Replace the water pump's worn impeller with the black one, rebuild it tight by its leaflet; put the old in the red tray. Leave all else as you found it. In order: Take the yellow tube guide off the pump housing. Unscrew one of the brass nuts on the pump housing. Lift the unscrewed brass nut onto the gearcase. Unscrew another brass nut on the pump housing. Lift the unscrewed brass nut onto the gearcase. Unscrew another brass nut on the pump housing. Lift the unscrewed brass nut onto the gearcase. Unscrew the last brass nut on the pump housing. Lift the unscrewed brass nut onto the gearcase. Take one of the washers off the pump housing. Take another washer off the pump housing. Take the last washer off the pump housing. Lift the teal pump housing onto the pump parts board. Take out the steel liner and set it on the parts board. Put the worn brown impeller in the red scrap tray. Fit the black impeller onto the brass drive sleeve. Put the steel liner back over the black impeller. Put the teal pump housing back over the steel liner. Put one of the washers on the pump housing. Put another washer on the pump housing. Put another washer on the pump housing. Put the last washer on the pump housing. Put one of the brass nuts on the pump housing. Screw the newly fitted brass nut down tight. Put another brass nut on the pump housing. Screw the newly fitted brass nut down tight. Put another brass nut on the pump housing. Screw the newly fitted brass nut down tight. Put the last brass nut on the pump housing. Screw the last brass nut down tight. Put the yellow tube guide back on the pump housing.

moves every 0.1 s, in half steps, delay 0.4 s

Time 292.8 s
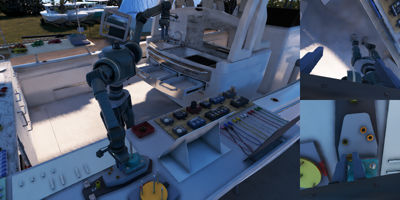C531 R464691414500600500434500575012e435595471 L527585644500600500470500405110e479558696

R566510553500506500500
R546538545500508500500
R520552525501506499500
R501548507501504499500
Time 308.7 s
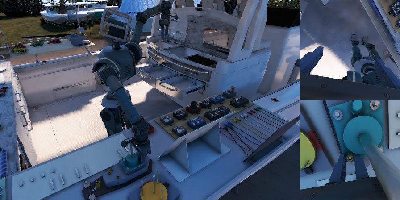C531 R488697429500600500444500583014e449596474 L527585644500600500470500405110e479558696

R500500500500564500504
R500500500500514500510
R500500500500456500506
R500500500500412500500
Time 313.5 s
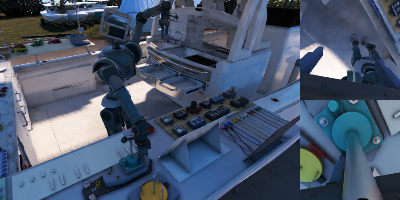C531 R488697429499600501459499591018e449596474 L527585644500600500470500405110e479558696

R500500503500608500500e522492510
R499500501501602501495
R499500501501564501500
R499500501501516501510
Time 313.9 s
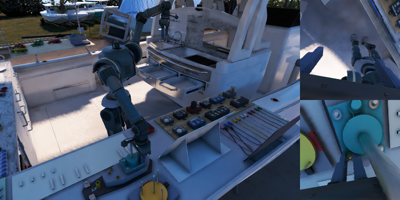C531 R488697429499600500464499593013e451595475 L527585644500600500470500405110e479558696

R499500501500458500506
R500500500500412500500
R499500499500394500500
R499500499500398500500
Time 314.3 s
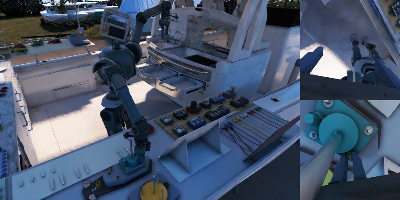C531 R488697429499600500522500598013e454595476 L527585644500600500470500405110e479558696

R500500500500436500500
R500498500500486500491
R501498501500544500500
R500500503500588500500
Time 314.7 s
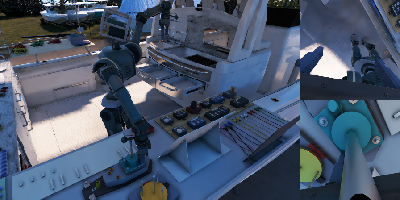C531 R488697429499600500459499591018e449596474 L527585644500600500470500405110e479558696

R501500501500606500500
R501500501500602500496
R501500501500564500500
R501500501500514500510
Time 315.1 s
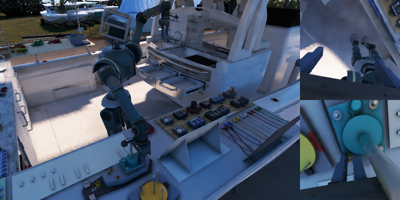C531 R488697429499600500464499593013e450596474 L527585644500600500470500405110e479558696

R500500500500456500506
R500500500500412500500
R499500499500394500500
R500500500500398500500
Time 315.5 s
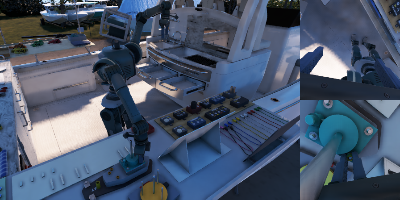C531 R488697429499600500522500598012e454594476 L527585644500600500470500405110e479558696

R501500499500438500500
R500500500500488500491
R500500500500544500500
R499500501500588500500e514492506
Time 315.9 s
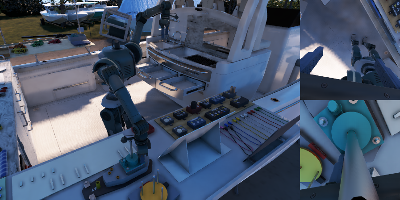C531 R488697429499600500459499591018e449596474 L527585644500600500470500405110e479558696

R499500501500606500500
R499500501501602501495
R501500501501562501500
R501500501500514500510
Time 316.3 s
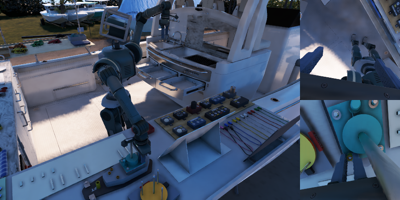C531 R488697429499600500465500594013e450596474 L527585644500600500470500405110e479558696

R500500500500456500506
R500500500500412500500
R499500499500394500500
R499500499499398499500
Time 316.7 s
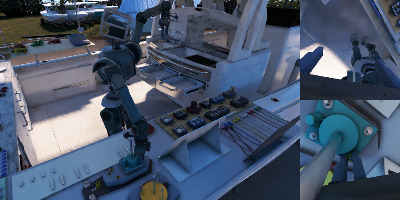C531 R488697429499600500522500598013e454595476 L527585644500600500470500405110e479558696

R501498499499436499500
R500500500500486500491
R500500500501544501500
R499502501501588501500
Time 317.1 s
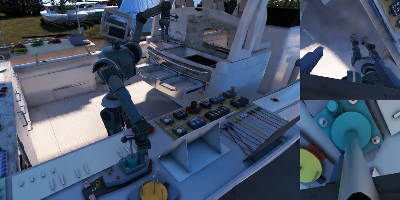C531 R488697429499600500459499591018e448596473 L527585644500600500470500405110e479558696

R500502503500606500500
R501502501500602500496
R500500500500564500504
R500500500500522500500
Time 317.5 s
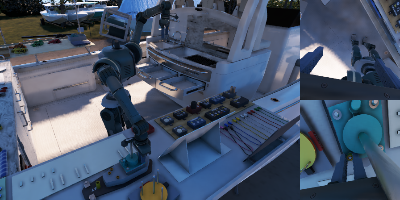C531 R488697429499600500464499593013e450596474 L527585644500600500470500405110e479558696

hold
hold
R500500500500452500510
R500500500500406500506
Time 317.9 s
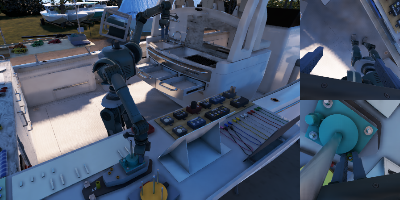C531 R488697429499600500523500597012e454594476 L527585644500600500470500405110e479558696

R500500500501392499500
R500500500500400500500
R500500500500438500500
R500500500500486500491
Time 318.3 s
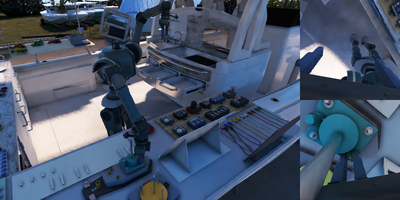C531 R488697429499600500498500600022e452595475 L527585644500600500470500405110e479558696

R500500500500544500500
R499500501500588500500
R499500501500606500500e522492510
R499500501501602501495
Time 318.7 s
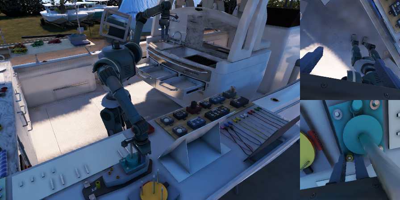C531 R488697429499600500444499583015e448597473 L527585644500600500470500405110e479558696

R500500500501562501500
R501500501500514500510
R500500500500458500506
R500500500500412500500
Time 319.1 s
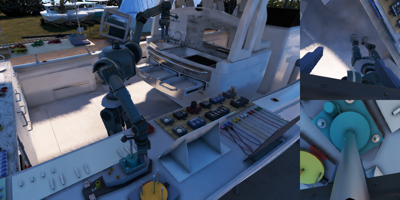C531 R488697429500600500505500600013e453595476 L527585644500600500470500405110e479558696

R500500497499394499500
R501500499499398499500
R500500500500436500500
R500500500500486500491
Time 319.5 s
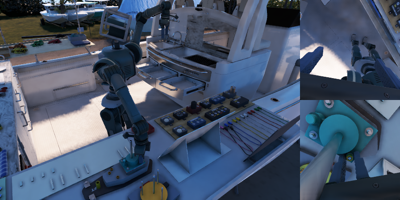C531 R488697429499600500499500600018e451595475 L527585644500600500470500405110e479558696

R500500500500544500500
R500500503501588501500
R500500503501606501500
R501500501500602500495
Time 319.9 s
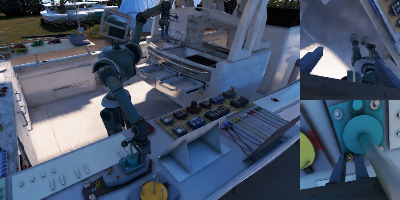C531 R488697429499600500443500583015e448597473 L527585644500600500470500405110e479558696

R501500501500564500500
R500500500500514500510
R500500500500456500506
R500500500500412500500
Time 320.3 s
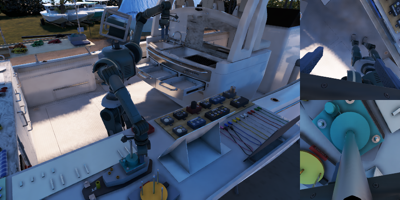C531 R488697429499600500504500600012e453595476 L527585644500600500470500405110e479558696

R500500500500394500500
R499500499500398500500e468512485
R500500500500438500500
R500500500500486500491
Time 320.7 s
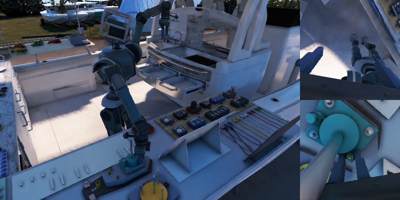C531 R488697429499600500499500600018e452595475 L527585644500600500470500405110e479558696

R500500500500542500500
R499500501500588500500
R499500501500608500500
R501500501500602500496
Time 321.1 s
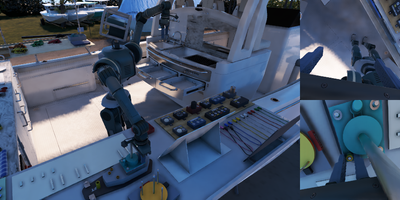C531 R488697429499600500444499583015e448597473 L527585644500600500470500405110e479558696

R501500501500562500504
R500500500500514500510
R500500500500458500506
R500500500500412500500
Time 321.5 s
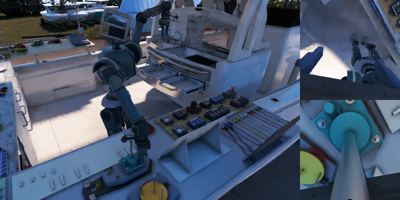C531 R488697429499600500505500600012e453595476 L527585644500600500470500405110e479558696

R500500500500394500500
R499500499500398500500
R500500497500436500500
R500500500500486500491
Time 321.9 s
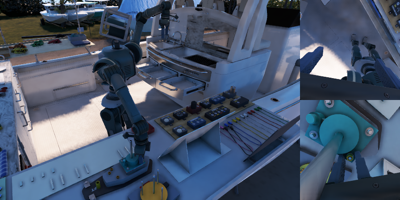C531 R488697429499600500499500600018e451595475 L527585644500600500470500405110e479558696

R501500501500544500500
R500500503500588500500
R500500503500606500500
R501500501501602501495
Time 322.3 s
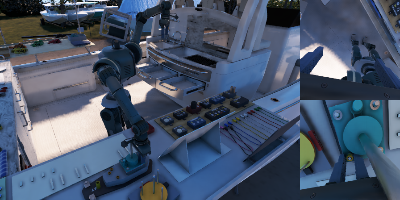C531 R488697429499600500443499583015e448597473 L527585644500600500470500405110e479558696

R501500501501564501500
R500500500500514500510
R500500500501456499506
R500500500501412499500e468510485
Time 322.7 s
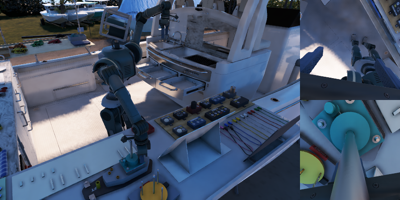C531 R488697429499600500504500600013e454595476 L527585644500600500470500405110e479558696

R499500499499394499500
R499500499499398499500
R500500500500438500500
R500500500500486500491
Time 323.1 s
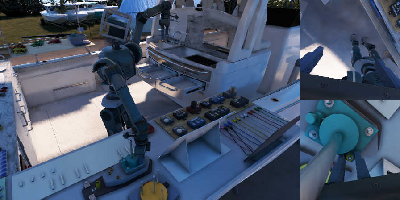C531 R488697429499600501499499600018e451596475 L527585644500600500470500405110e479558696

R500500500500544500500
R499500501500588500500
R500500503501606501500
R501500501501602501495
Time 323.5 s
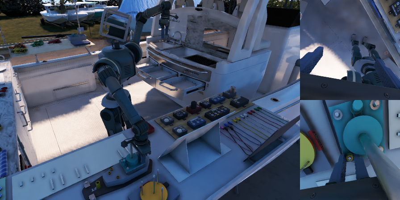C531 R488697429499600500444499583015e447597473 L527585644500600500470500405110e479558696

R501500501500564500500
R500500500500514500510
R500500500500456500506
R500500500500412500500
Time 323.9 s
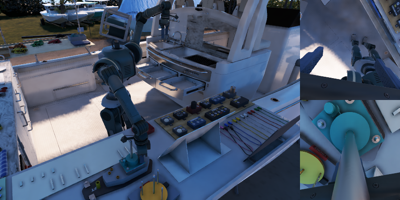C531 R488697429499600500505500600012e453595476 L527585644500600500470500405110e479558696

R500500500500394500500
R500500500500398500500
R501500501500436500500
R500500500500486500491
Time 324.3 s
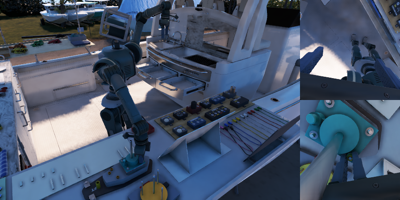C531 R488697429499600500499500600012e451595475 L527585644500600500470500405110e479558696

R500500500500544500500
R499502501500588500500
R499502501500606500500
R499502501500602500496e518494508
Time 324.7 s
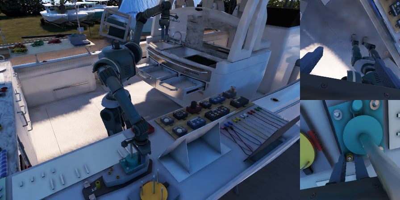C531 R488697429499600500443499583015e448597473 L527585644500600500470500405110e479558696

R499502501500564500500
hold
hold
hold
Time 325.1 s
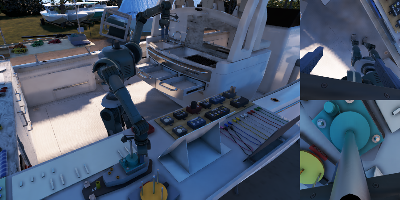C531 R488697429499600500505500600012e453595475 L527585644500600500470500405110e479558696

R499500501501454501510
R499500501501406501506
R500500500500390500500
R501500499499398499500
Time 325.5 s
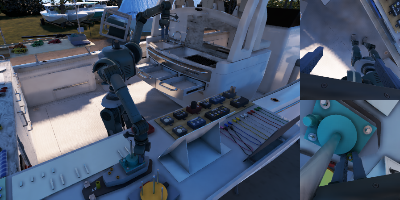C531 R488697429500600500523500597012e453595476 L527585644500600500470500405110e479558696

R501500499500438500500
R501500499500486500491
R500500500500542500500
R499500501500588500500
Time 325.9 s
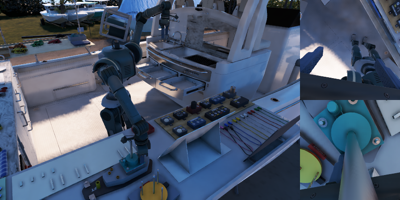C531 R488697429499600500459500591018e448597473 L527585644500600500470500405110e479558696

R499500501500608500500
R499500501500602500495
R499500501501562501500
R499500501501514501510
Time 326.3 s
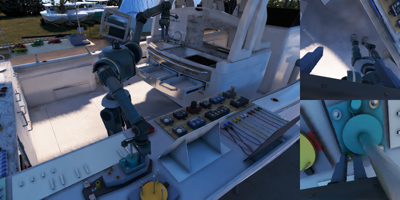C531 R488697429499600500464500593014e450596474 L527585644500600500470500405110e479558696

R499500501500458500505
R500500500501412499500
R500500500500394500500
R501500499500398500500
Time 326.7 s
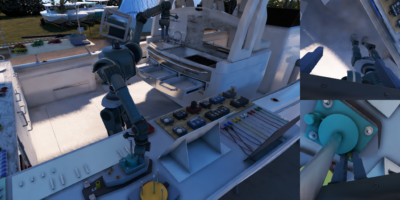C531 R488697429499600500522500598013e454595476 L527585644500600500470500405110e479558696

R501500499500436500500
R499500499500486500491
R500500500500544500500
R500500503500590500500
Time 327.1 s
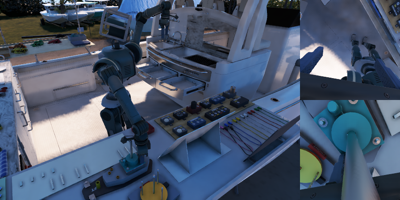C531 R488697429499600500459499591018e448597473 L527585644500600500470500405110e479558696

R500500503500606500500
R500500503500602500494
R500500500501564501500
R500500500501514501510
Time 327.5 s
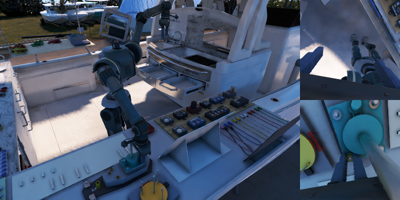C531 R488697429499600500464499593014e450596474 L527585644500600500470500405110e479558696

R500500500500456500504
R500500500500412500500e470508487
R499500501500394500500
R500500500500398500500
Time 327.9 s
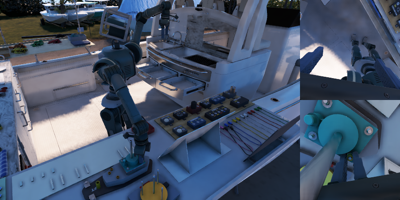C531 R488697429499600500522500598014e454595476 L527585644500600500470500405110e479558696

R500498500500438500500
R501498499500486500491
R500500500500542500500
R500502503500588500500
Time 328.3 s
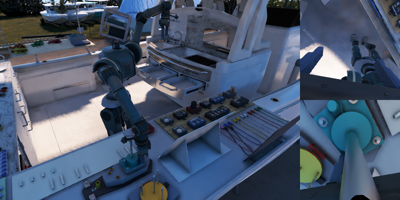C531 R488697429499600500459499591018e448597473 L527585644500600500470500405110e479558696

R499502501500608500500
R499502501500602500496
R499502501500564500500
R499502501501514501510
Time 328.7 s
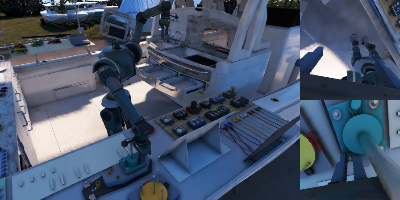C531 R488697429499600500464500593013e450596474 L527585644500600500470500405110e479558696

R499502501501456501506
R499502501500412500500
R501498499500394497500
R501498499500398500500
